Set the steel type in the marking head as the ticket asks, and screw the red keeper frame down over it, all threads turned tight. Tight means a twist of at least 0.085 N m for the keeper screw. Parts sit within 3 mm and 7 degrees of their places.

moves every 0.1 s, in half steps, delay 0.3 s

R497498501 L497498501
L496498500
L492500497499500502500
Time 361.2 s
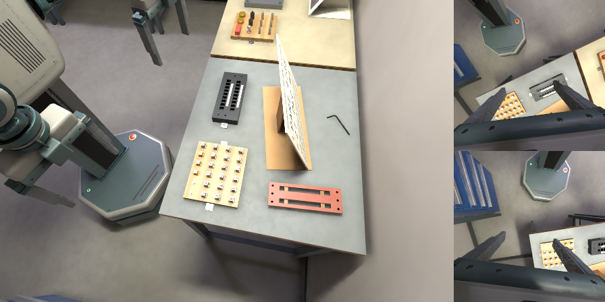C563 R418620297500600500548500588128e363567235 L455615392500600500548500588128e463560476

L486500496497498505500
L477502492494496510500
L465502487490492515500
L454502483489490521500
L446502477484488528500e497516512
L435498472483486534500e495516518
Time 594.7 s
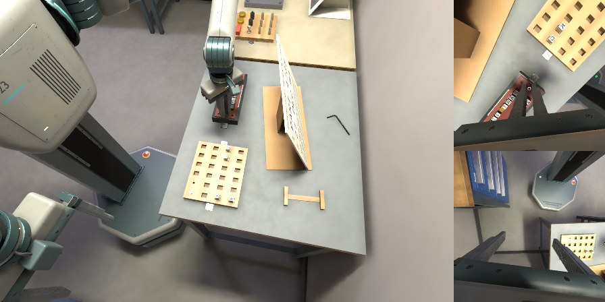C563 R426620258500600500537500593128e380570190 L488676377500600500426500433013e488593461

L497498501500348500500
L499498502500348500500
L500498500500348500500
L500498500500348500500e500512496
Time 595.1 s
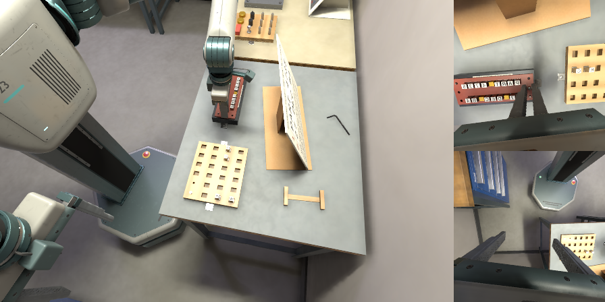C563 R426620258500600500537500593128e380570190 L488676377500600500498500400013e487594461

L498500499502348501500
L497500501502348501500
L497498501500348500500
L499498502500350500500e498510499
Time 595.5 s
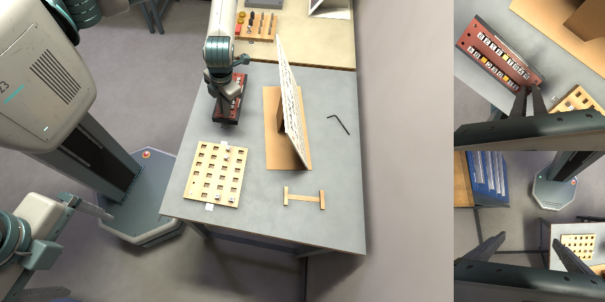C563 R426620258500600500537500593128e380570190 L488676377500600499572500430013e486597462

L499498502500350500500
L499498502500348500500
L498498499500348500500
L497500501500348500500
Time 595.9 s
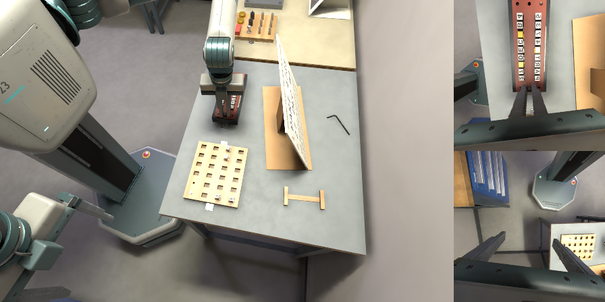C563 R426620258500600500537500593128e380570190 L488676377500600500600500505013e486599462

L498498499500348500500e499514497
L497498501500348500500
L497498501500348500500
L497500501500348500500e498512499
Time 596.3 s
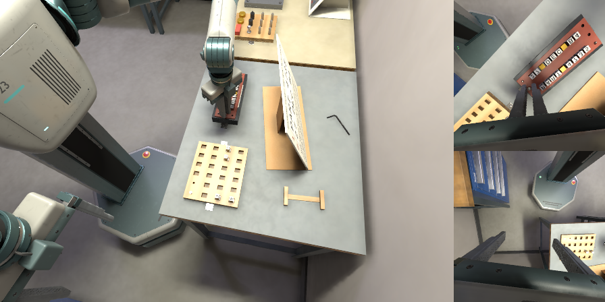C563 R426620258500600500537500593128e380570190 L488676377500600500565500576013e486601462

L500500500500350500500
L500500500500350500500
L499498502500348500500
L497498501500356500500e497512501
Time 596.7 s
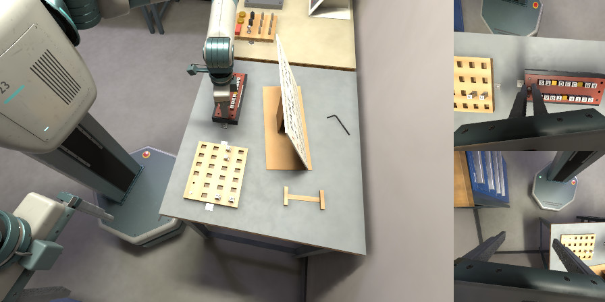C563 R426620258500600500537500593128e380570190 L488676377500600500489500599013e485603462

L497498501500394500500
L497498501498438499500
hold
L497498501500490500486
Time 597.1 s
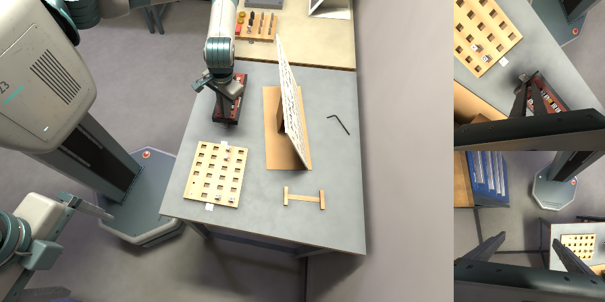C563 R426620258500600500537500593128e380570190 L489676377500600500421500561013e485606462

hold
hold
hold
L497498501500508500500
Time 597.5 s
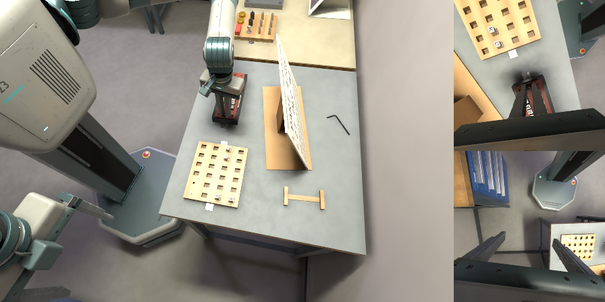C563 R426620258500600500537500593128e380570190 L488676377500600500407500537008e484606462

L497498501500548500500
L497498501500592500500
L497498501500628500500
L497498501500644500500e506484499
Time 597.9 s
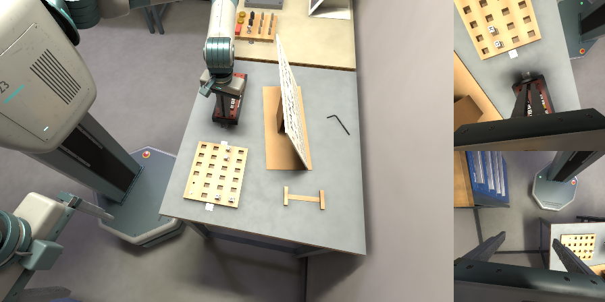C563 R426620258500600500537500593128e380570190 L488676377500600500408500539008e485606462

L497498501500650500500
L497498501500654500500
L497498501500654500500
L497498501500656500500
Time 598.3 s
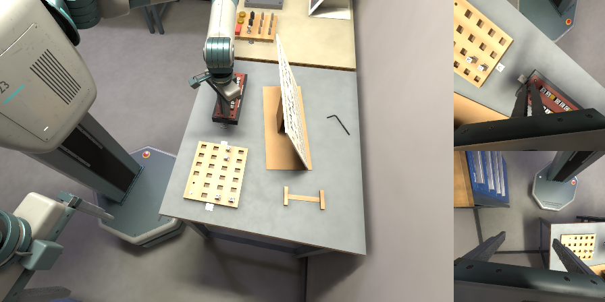C563 R426620258500600500537500593128e380570190 L489676377500600500450500587008e485605462

L497498501500654500500e505486496
L497498501500656500500
L497498501500654500500
L497498501500656500500e506482494
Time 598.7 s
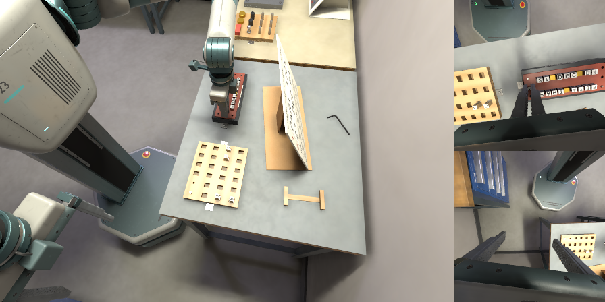C563 R426620258500600500537500593128e380570190 L489676377500600500531500595008e485603462

L497498501500654500500
L499498502500656500500
L499498502500654500500
L499498502500654500500
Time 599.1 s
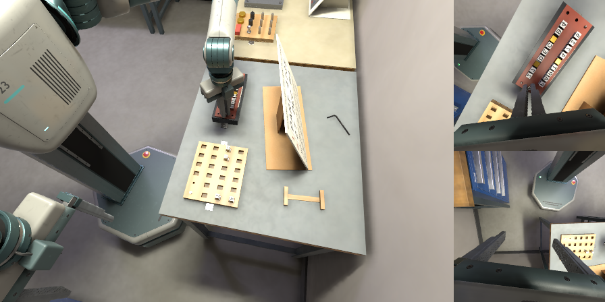C563 R426620258500600500537500593128e380570190 L489676377500600500591500541008e486600462

L499498502500654500500e505484496
L499498502500656500500
L499498502500656500500
L499498502498656499500
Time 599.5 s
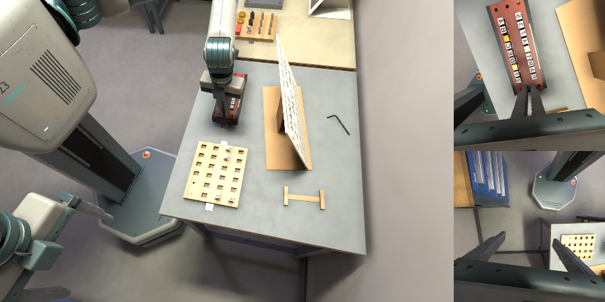C563 R426620258500600500537500593128e380570190 L488676377500600500592500460008e486598462

L499498502498654499500e503484499
L499498502498654499500
L499498502499654497500
L499498502499656497500
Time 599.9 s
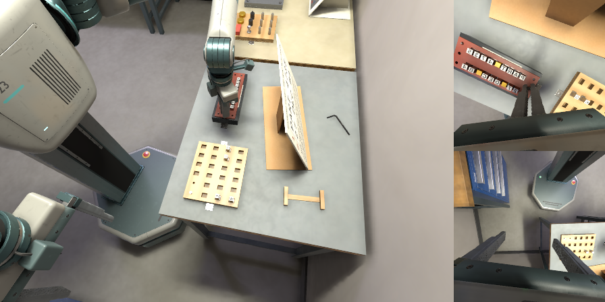C563 R426620258500600500537500593128e380570190 L488676377499600500532500405008e487596461

L499498502500656500500
L497498501500656500500e505482496
L499498502500656500500
L497498501500648500500
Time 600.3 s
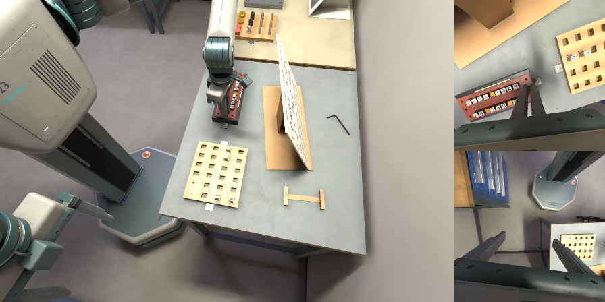C563 R426620258500600500537500593128e380570190 L488676377500600500451500413008e487594461

L499498502500610500500
L497498501500564500500
hold
hold
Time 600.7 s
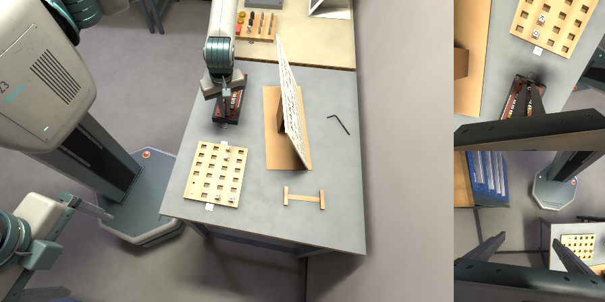C563 R426620258500600500537500593128e380570190 L488676377500600500403500475008e488591461

hold
hold
L498498499500502500510
L498498499500500500506
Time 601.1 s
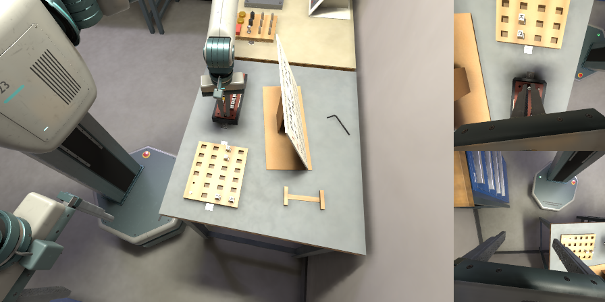C563 R426620258500600500537500593128e380570190 L488676377500600500400500494008e488591460

hold
hold
L499496502
L499486502
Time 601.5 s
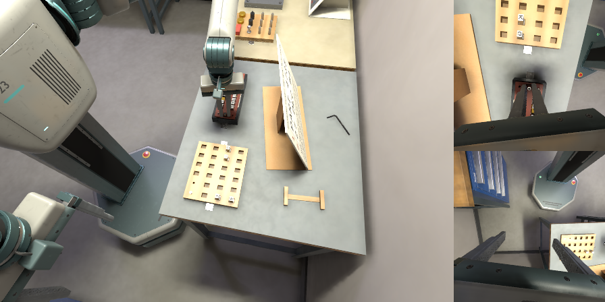C563 R426620258500600500537500593128e380570190 L488676377500600500400500494014e488591460

L498472499500494500500
L493464488500462500500
L487462473500424500506
L476474444500396500500e532500442
L468486416500384500500e547508409
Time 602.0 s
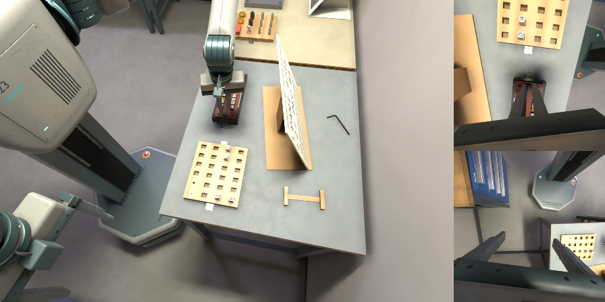C563 R426620258500600500537500593128e380570190 L488673377500600500400500492014e488590460

L460496396500380500500e554512385
L456500387500380500500
L453502384500378500500
L452502382500376500500
